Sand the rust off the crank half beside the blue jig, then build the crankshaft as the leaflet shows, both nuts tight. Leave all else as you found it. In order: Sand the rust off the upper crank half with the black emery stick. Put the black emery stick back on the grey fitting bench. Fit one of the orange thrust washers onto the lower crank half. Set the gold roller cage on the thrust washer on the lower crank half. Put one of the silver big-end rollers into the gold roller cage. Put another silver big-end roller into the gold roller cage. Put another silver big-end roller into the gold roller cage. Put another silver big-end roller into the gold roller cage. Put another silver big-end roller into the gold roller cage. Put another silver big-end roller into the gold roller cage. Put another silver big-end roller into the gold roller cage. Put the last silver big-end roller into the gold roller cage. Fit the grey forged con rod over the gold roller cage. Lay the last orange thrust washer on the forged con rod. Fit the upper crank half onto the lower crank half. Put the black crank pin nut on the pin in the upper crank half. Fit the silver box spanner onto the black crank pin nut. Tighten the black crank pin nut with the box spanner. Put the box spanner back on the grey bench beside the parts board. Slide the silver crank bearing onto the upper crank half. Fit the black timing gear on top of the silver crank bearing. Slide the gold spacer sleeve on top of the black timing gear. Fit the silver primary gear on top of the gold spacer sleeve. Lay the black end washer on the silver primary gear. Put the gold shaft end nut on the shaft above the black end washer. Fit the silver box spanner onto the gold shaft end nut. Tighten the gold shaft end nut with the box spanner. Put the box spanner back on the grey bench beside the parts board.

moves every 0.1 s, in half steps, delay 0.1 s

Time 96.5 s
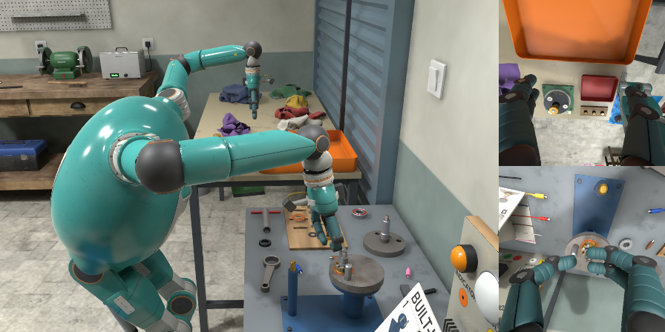C523 R542635452520598491483512598013t500484630i512514630m488515630e463575423 L499622680501600500502500400126t500575645i512426647m488426647e427579689

R506494553500490502500
R508510579502484504500e542488525
R509530595504480506500
R509542597503476508500
R509550595501472508500
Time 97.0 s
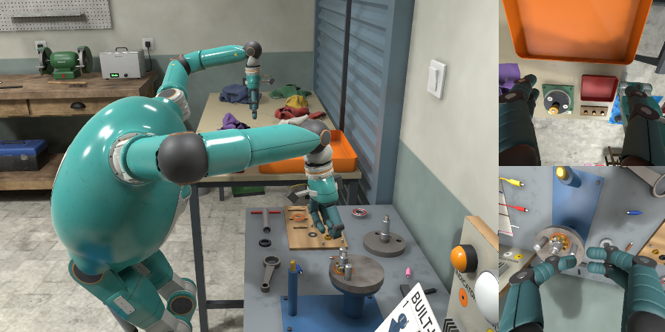C523 R543638470517598495469510595013t500484630i512514630m488515630e472573428 L499622680501600500502500400126t500575645i512426647m488426647e427579689

R509554593501468510500
R509556593503468510500
R509558593503468510500e564514555
R507558591501468510500
R509558591499468508500
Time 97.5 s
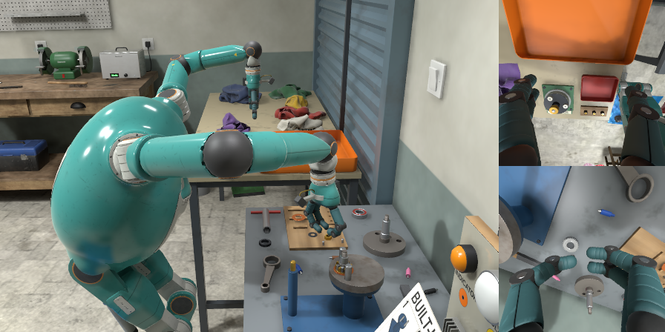C523 R546653495508600500442505582013t500484630i512514630m488515630e490577440 L499622680501600501502500400126t500575645i512426647m488426647e427579689

R509558591499470508500
R509556593499474508500
R507552591500478506500
R504540577500484504500
R504526554500490502500
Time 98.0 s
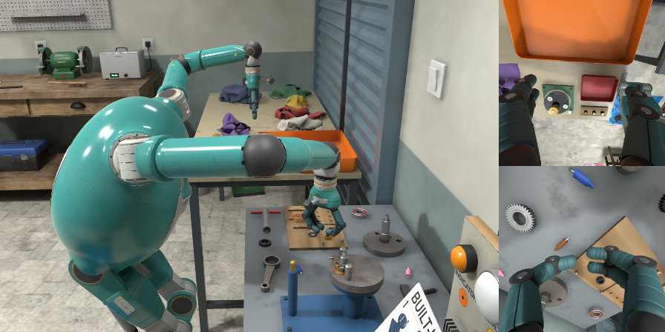C523 R548668520501600500424500565013t500484630i512514630m488515630e506585460 L499622680501600500502500400126t500575645i512426647m488426647e427580689

R504512528
hold
R500500500500500500500
hold
R500502500
R500514498e500500502
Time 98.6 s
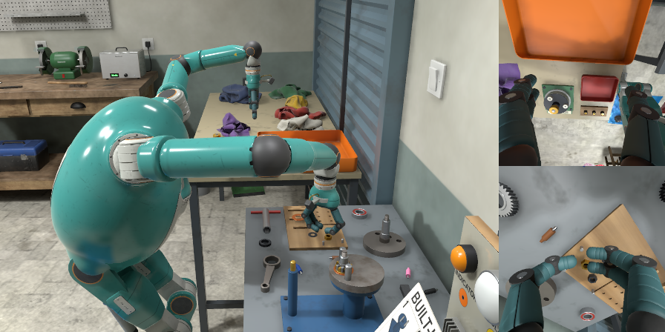C523 R548671525500600500422500563013t500484630i512514630m488515630e509588466 L499622680501600500502500400126t500575645i512426647m488426647e427580689

R500530498
R500534500
R498534498
R500526498
R500524500
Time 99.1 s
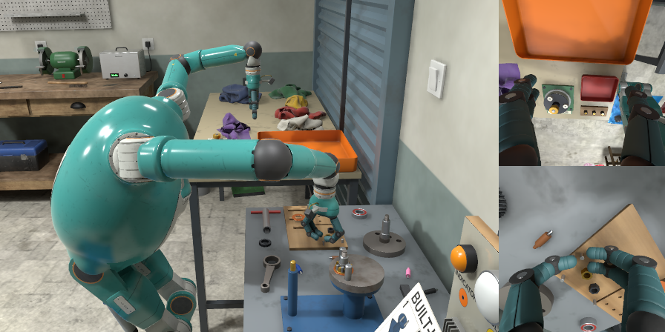C523 R548678525500600500422500563013t500484630i512514630m488515630e510591467 L499622680501600500502500400126t500575645i512426647m488426647e427579689

R500518500
R500512500
R500506500
hold
hold
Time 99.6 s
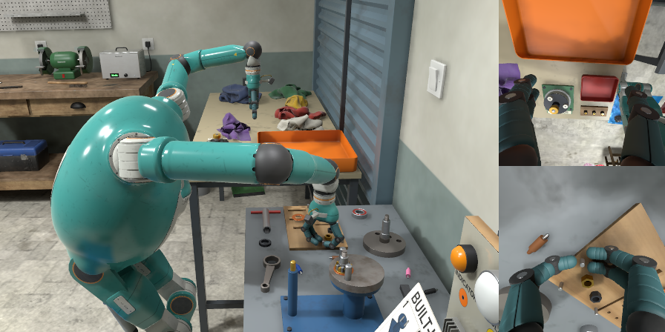C523 R548682525500600500422500563013t500484630i512514630m488515630e510594468 L499622680501600500502500400126t500575645i512426647m488426647e427579689

hold
R500500502
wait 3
Rt500505500i500496500m500495500
hold
Rt500505500i500496500m500495500
Rt500504500i500495500m500495500
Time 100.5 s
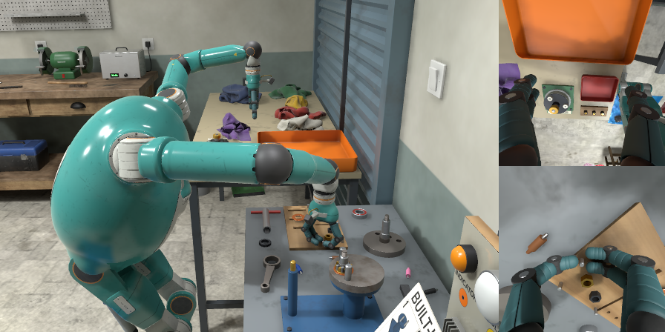C523 R548682525500600500422500563007t500488630i512512630m488512630e510594468 L499622680501600500502500400126t500575645i512426647m488426647e427579689

Rt500504500m500495500
Rt500501500i500495500m500498500
Rt500500499i500501500
Ri500501500
Rm500499499
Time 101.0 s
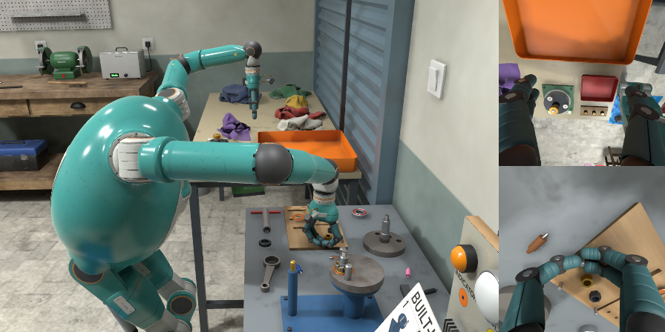C523 R548682525500600500422500563000t500490630i512506630m488509631e510594468 L499622680501600500502500400126t500575645i512426647m488426647e427579689

hold
hold
R500486498
R501468490500502500500
R499442464500508498500
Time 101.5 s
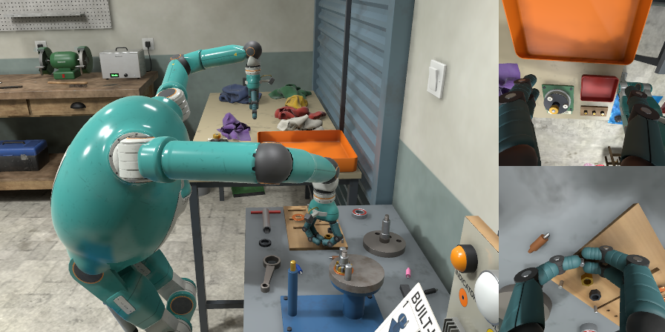C523 R548680525500600500422500563001t500490629i512508630m488509631e510593468 L499622680501600500502500400126t500575645i512426647m488426647e427579689

R495424433500516496500
R494418417502522494500
R492424413502524494500
R493428409500528494500e443456432 Le500502500
R493430407498530494500
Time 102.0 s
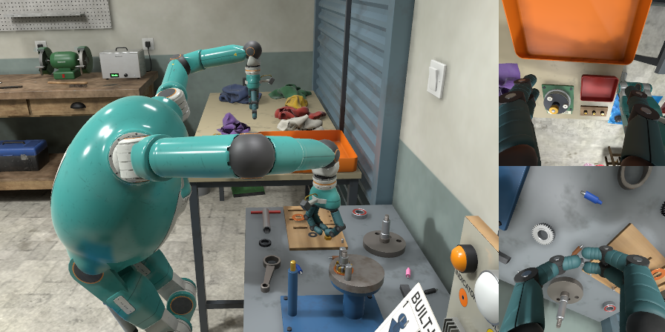C523 R547660506505600501435503576001t500490629i512508630m488509631e500582451 L499622680501600500502500400126t500575645i512426647m488426647e427579689

R493432407498530494500
R493436403498530494500
R493440401498530494500
R491444399498530494500
R492450397498526494500
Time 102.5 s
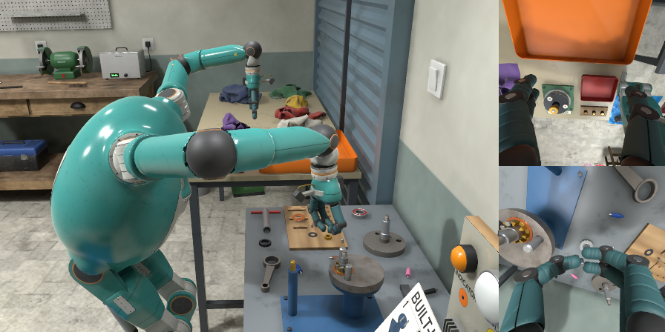C523 R545642479512599498459507591001t500490629i512508630m488509631e483575435 L499622680501600500502500400126t500575645i512426647m488426647e427579689

R492460397498522496500
R494474413498516498500
R497488438498510498500e467496484
R498498468
R499498490
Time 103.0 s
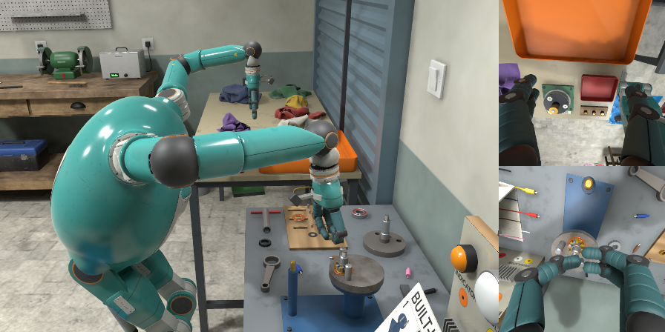C523 R543635457514599495474509596001t500490629i512508630m488509631e469574426 L499622680501600500502500400126t500575645i512426647m488426647e427579689

hold
hold
R500524500502502498500
R500548500506504498500
R498558498508504499500
R498552498508502499500
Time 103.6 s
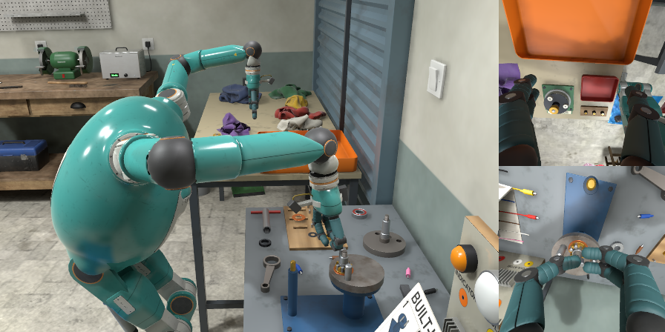C523 R543640457515599497475507597001t500490629i512508630m488509631e468575425 L499622680501600500502500400126t500575645i512426647m488426647e427579689

R500536498506502498500
R504520498
R506508496
R506504498
R506502498
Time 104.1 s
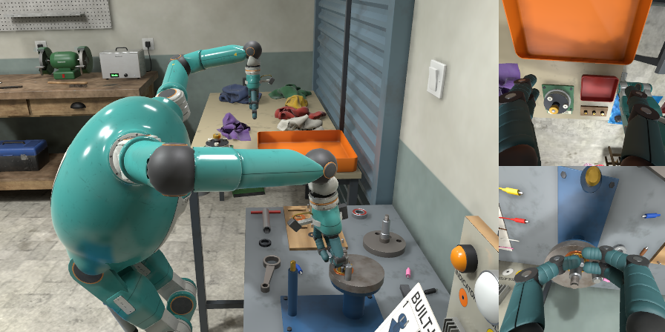C523 R543648456516599501477503597001t500490629i512508630m488509631e468577424 L499622680501600500502500400126t500575645i512426647m488426647e427579689

R506502500
hold
hold
hold
hold
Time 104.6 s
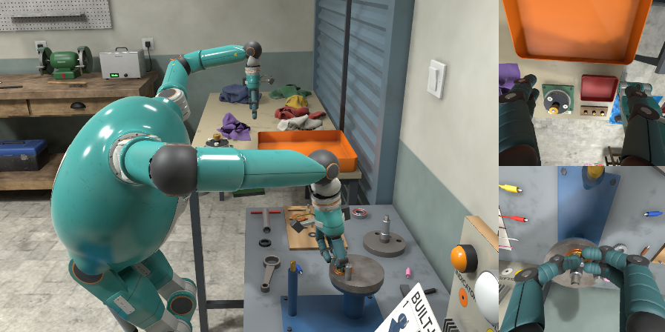C523 R545649456516599501477503597001t500490629i512508630m488509631e469578425 L499622680501600500502500400126t500575645i512426647m488426647e427579689

Rm500499500
Rt500498500i500502500m500502500
Rt500497500i500503500m500503500
Rt500495500i500505500m500505500
Ri500505500m500505500
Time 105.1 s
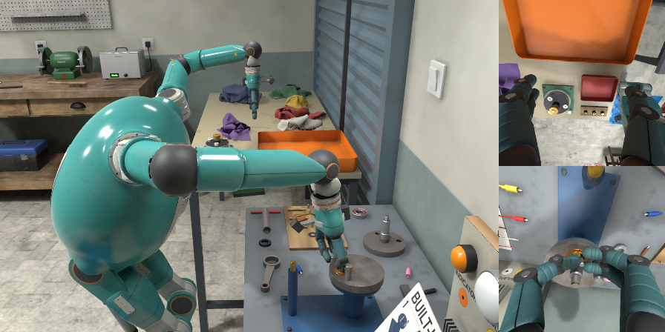C523 R545648456516599501477503597004t500488629i512509630m488510631e469578425 L499622680501600500502500400126t500575645i512426647m488426647e427579689

hold
hold
hold
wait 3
R500496500
R498494500498500500500
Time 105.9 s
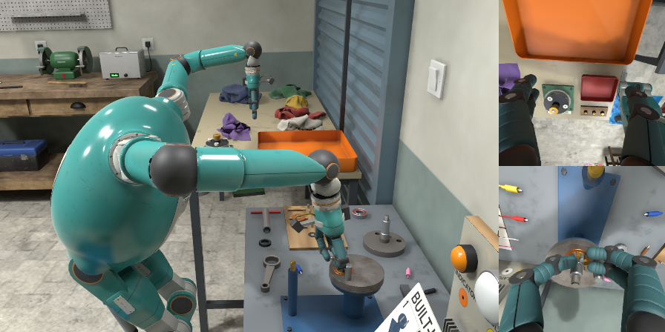C523 R544648456516599501477503597012t500485629i512514630m488515631e469577425 L499622680501600500502500400126t500575645i512426647m488426647e427579689

R494496500490504495500
R490502497483508491500
R492508495487508491500
R495510490
R497508488
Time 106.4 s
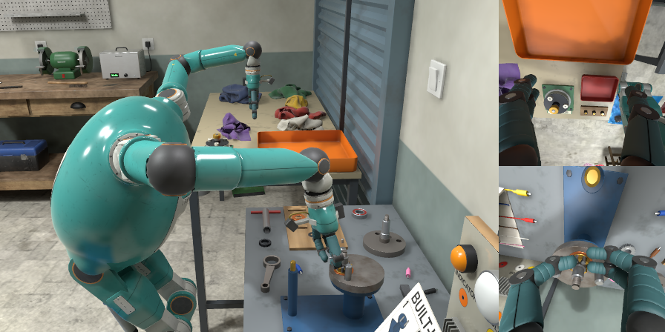C523 R543649455521597491482513597012t500485629i512514630m488515631e467577424 L499622680501600500502500400126t500575645i512426647m488426647e427579689

R495504488
R497502490
R497500490
R499500488
R499500488
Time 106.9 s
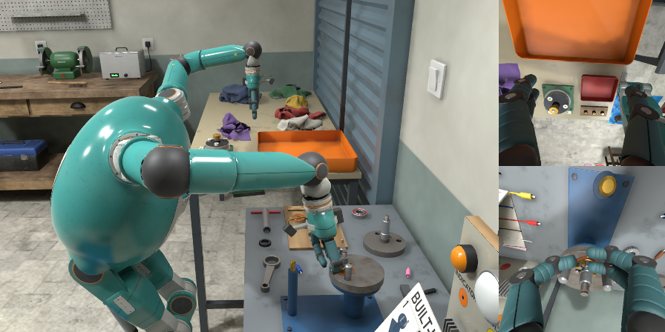C523 R542649452521597491482513597012t500485629i512514630m488515631e465578423 L499622680501600500502500400126t500575645i512426647m488426647e427579689

R498496496
R498490502
R498476504
R500462502
R500442500
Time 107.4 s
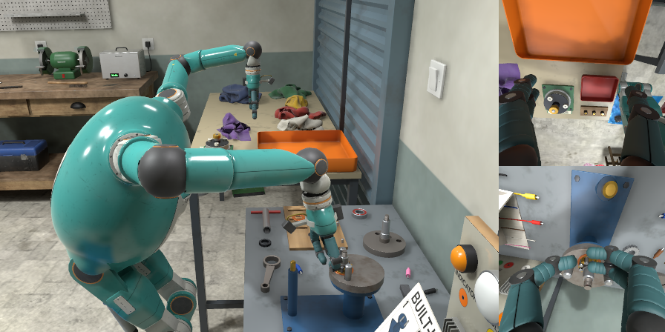C523 R542646451521597491482513597012t500485629i512514630m488515631e464577422 L499622680501600500502500400126t500575645i512426647m488426647e427579689

R500430500
R500452500
R500482500
hold
hold
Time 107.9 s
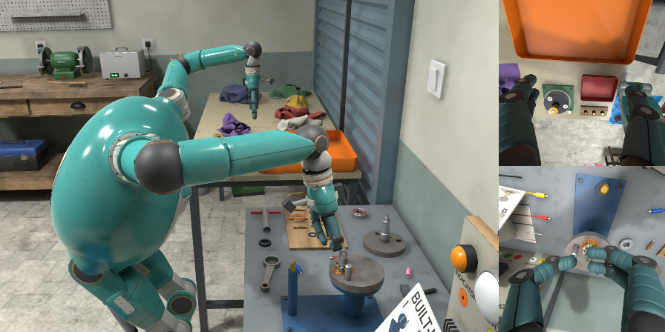C523 R542635451521597491482513597012t500485629i512514630m488515631e463576423 L499622680501600500502500400126t500575645i512426647m488426647e427579689

R508496529500502502500e519490511
R516494559502504504500e542484525
R524508584502506504500e561486537
R527530598504510506500e575494546
R528544604505514508500e578500552
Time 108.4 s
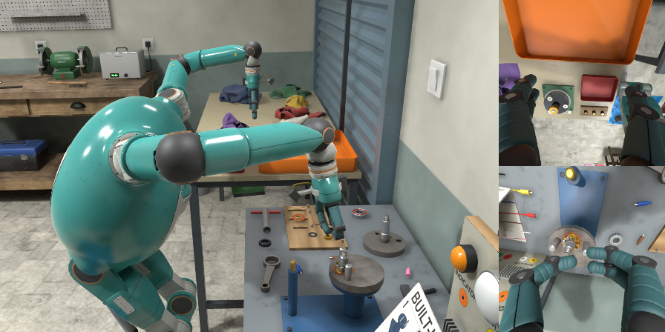C523 R545636465518598491485512598012t500485629i512514630m488515631e471573427 L499622680501600500502500400126t500575645i512426647m488426647e427579689

R526550602505514508500e580506560
R527556600505514508500e577514564
R527556598505516508500e573518568
R527558598506516506500e569524571
R525560596506516506500e565530575
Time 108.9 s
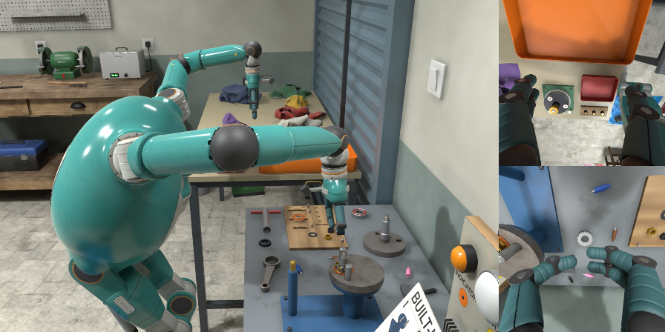C523 R553650493509599494499506600012t500485629i512514630m488515631e493575444 L499622680501600500502500400126t500575645i512426647m488426647e427579689

R525560596507516509500e556532576
R527556598508514507500
R525556598506512506500
R525552596506510504500
R520540580504508502500
